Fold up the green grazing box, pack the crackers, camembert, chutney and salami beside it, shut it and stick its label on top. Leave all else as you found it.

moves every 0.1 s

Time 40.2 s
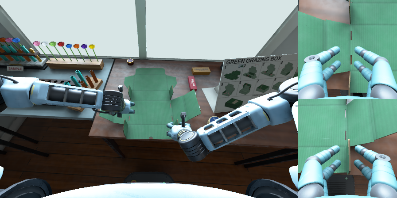C555 R532643308501580560600500499031t519477631i519524631m481523631r481477631e595560292 L466636331500591542600500500030t519523631i519477631m481477631r481523631e398555291 E500554

hold
Rt500505500i500495500m500496500r500505500 Lt500506500i500495500m500494500r500505500
Lt500508500i500492500m500492500r500508500
Rt500505500i500495500m500496500r500505500 Lt500507500
Rt500505500i500495500m500496500r500505500
Rt500505500i500495500m500496500r500505500
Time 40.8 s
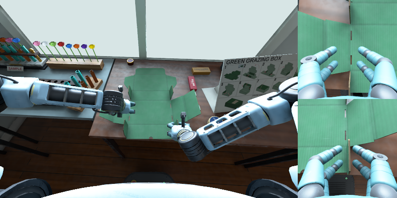C555 R532643308501580560600500499019t519483631i519518631m481519631r481482631e595560292 L466636331500591542600500500044t519530631i519470631m481470631r481530631e398555291 E500554

Rt500505500i500495500m500496500r500505500
Rt500505500i500495500m500496500r500505500
Rt500505500i500495500m500496500r500505500
Rt500505500i500495500m500496500r500505500
Rt500505500i500495500m500496500r500505500
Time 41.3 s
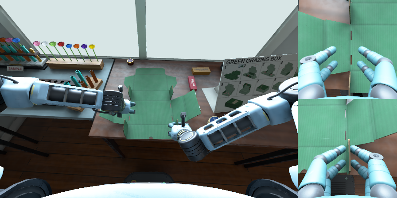C555 R532643308501580560600500499006t519490631i519512631m481514631r481489631e595560292 L466636331500591542600500500045t519531631i519469631m481469631r481531631e398555291 E500554

Rt500505500i500495500m500496500r500505500
Rt500504500i500497500m500496500r500505500
Rt500501499i500498499m500501500r500501499
Rt500511493i500480489m500484492r500518490
Rt500522486i500465476m500469480r500532477
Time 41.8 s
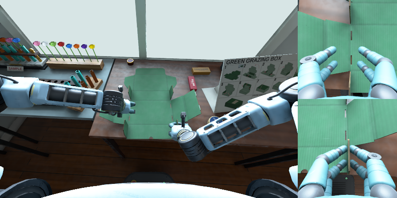C555 R532642308501580560600500499000t519494631i519509631m481509630r481494631e595560292 L466636331500591542600500500045t519531631i519469631m481469631r481531631e398555291 E500554

Rt500529480i500457464m500461468r500540466
Rm500462469 L501500499
R500498501497500500500t500527481i500459465r500538467 L506500501
R500497504492500500500 L511499502
R501494509484500500500 L510499502
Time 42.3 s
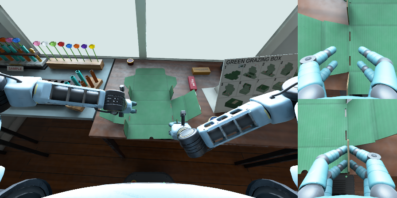C555 R532642309501583556600499499000t519496630i519507631m481507630r481495630e595559292 L468636331500591542600500500045t519531631i519469631m481469631r481531631e400555292 E500554

R501493513476500500500
R500492516470500500500
R499492519466500501500
R498494521465500501500
R498496523464500501500
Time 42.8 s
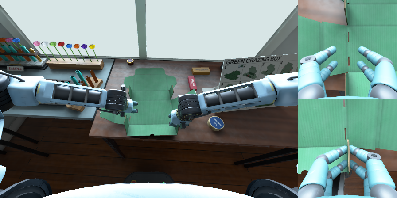C555 R532640315502599516600498500000t519496629i519507631m481508630r481495630e597549291 L469636332500591542600500500045t519531631i519469631m481469631r481531631e401555293 E500554

R498498523463501501500
R499501523463501502500
R499503521464501502500
R499505519466500502500
R498507516469500501500
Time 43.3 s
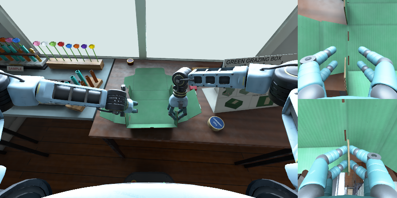C555 R532640323501595470600499499000t519496629i519507631m481508630r481495630e586554297 L469636332500591542600500500045t519531631i519469631m481469631r481531631e401555293 E500554

R498507512473500501500
R498505507482500501500
hold
hold
hold
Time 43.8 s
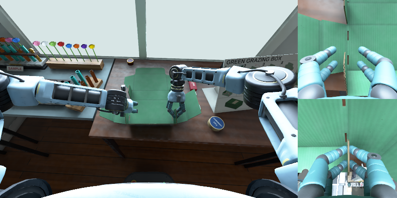C555 R532642326500585448600500499000t519496629i519508631m481507630r481495630e575562301 L469636331500591542600500500045t519531631i519469631m481469631r481531631e401555293 E500554

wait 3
R501500499499500500500
L500500499
Rt500526482i500459464
R500500498
L500500500
hold
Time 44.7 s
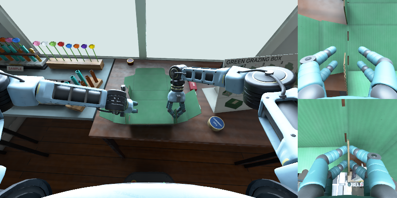C555 R532642326500585448600499499000t519496629i519508631m481507630r481495630e575562301 L469636332500591542600500500045t519531631i519469631m481469631r481531631e401555293 E500554

hold
hold
Lm500511501r500490501
Lm500518496r500482496
Lm500518496r500482496
Lm500517494r500483494
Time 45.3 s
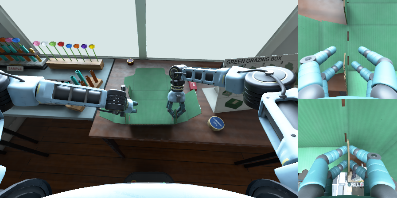C555 R532642326500585448600499499000t519496629i519508631m481507630r481495630e575562301 L469636332500591542600500500045t519531631i519469631m481485629r481515628e401555293 E500554

Lm500517493r500483493
Lm500516493r500485494
Lm500515492r500486493
Lm500515491r500485491
hold
Rt500525483m500462468
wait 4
L500499498
hold
hold
hold
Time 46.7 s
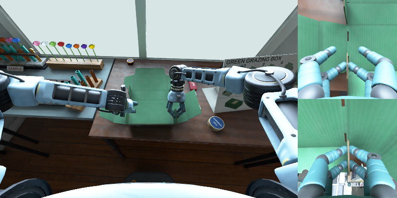C555 R532642326500585448600500499000t519496629i519507631m481507630r481495630e575562301 L469636332500591542600500500045t519531631i519469631m481493626r481507625e401555293 E500554

Rt500520488i500466475m500469478r500531477 L501501498500499500500
Rt500507497i500487494m500488494r500512494 L501502498
Rt500499500i500501500m500501500r500499500 L501503498
Rt500497500i500503500m500503500r500497500 L501503499
Rt500495500i500505500m500505500r500495500 L501504500
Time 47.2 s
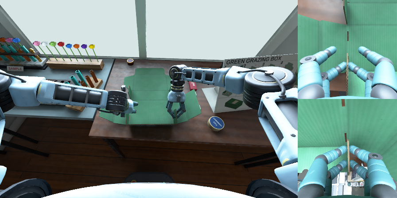C555 R532642326500585447600500499001t519493630i519510631m481510630r481492630e575562301 L469637331500591542600500500045t519531631i519469631m481493625r481507625e401556293 E500554

R500499500t500484500i500515499m500516500r500483499 L500505502498499500500
R500489506t500484501i500514500r500484500 L500507505495499500500
R500478516501500500500t500489501i500509500m500509501r500489501 L499509508491500500500
R500472531509500500500 L499512510488500500500
R500474544517499500500 L499514511487500500500
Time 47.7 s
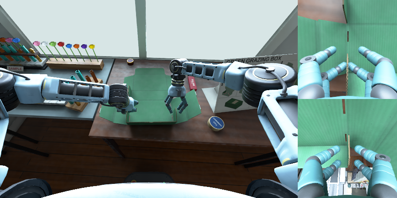C555 R532636333500587451600500499029t519477631i519523631m481524631r481477631e573560301 L469640334499595532600500501045t519531631i519469631m481493625r481507625e403556294 E500554

R500481554527499500500 L500514511488500500500
R500489559533499500500 L500514509490500500500
R500497562535500500500e499487501 L500510505493500499500
R500503561533499500500e494493502 L500506502e506501503
R500511552525499500500
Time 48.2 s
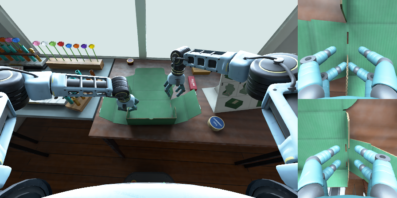C555 R532633359500600493600500500030t519477631i519523631m481523631r481477631e572553302 L469643337500598520600500501045t519531631i519469631m481493625r481507625e406557296 E500554

R500517540
R500518526507500500500
R500515517
R500509508
R500504503
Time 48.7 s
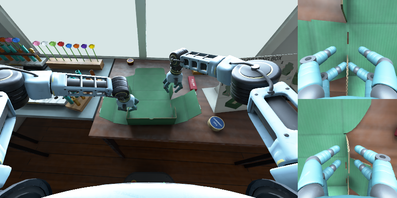C555 R532639369500600501600500500030t519477631i519523631m481523631r481477631e565559303 L469643337500598520600500501045t519531631i519469631m481493625r481507625e407557296 E500554

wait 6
R500499498
hold
hold
hold
Rt500505500i500496500m500495500r500506500
hold
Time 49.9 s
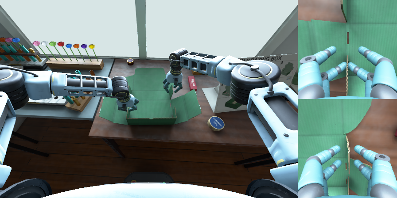C555 R532639369500600502600500501026t519479631i519521631m481521631r481479631e565559303 L469643337500598520600500501045t519531631i519469631m481493625r481507625e407557296 E500554

Rt500505500i500496500m500495500r500506500
Rt500505500i500496500m500495500r500506500
Rt500505500i500496500m500495500r500506500
Rt500505500i500496500m500495500r500506500
Rt500505500i500496500m500495500r500506500
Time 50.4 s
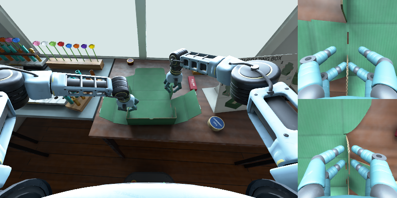C555 R532639369500600502600500501012t519487631i519516631m481514631r481488631e565559303 L469643337500598520600500501045t519531631i519469631m481493625r481507625e407557296 E500554

Rt500505500i500496500m500495500r500506500
Rt500505500i500496500m500495500r500506500
Rt500505500i500496500m500495500r500505500
Rt500505500i500496500m500495500
Ri500496500m500500499r500501499
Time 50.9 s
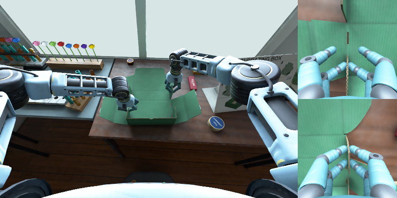C555 R532639369500600502600500501001t519493632i519511631m481510632r481493632e565559303 L469643337500598520600500501045t519531631i519469631m481493625r481507625e407557296 E500554

R501499497502500500500t500501500i500499500m500497499r500504499
R501498495506500500500t500512493i500483491m500479489r500520489
R501496490513500500500t500522485i500467478m500464476r500535475
R501494485520500500500t500528479i500459466m500457464r500541463 L500502498
R501493480527500500500i500460467
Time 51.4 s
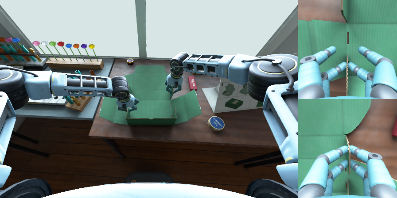C555 R532638366501598518600499500000t519496630i519509630m481508631r481496631e573554302 L469643337500598520600500501045t519531631i519469631m481493625r481507625e407557296 E500554

R501494475531500500500t500526481r500540464e540476486
R500496472533499501500e538492485
R499499472534499501500e535510485 L500503499
R498501474533499501500e528520486 Le502501501
R497502477531499501500
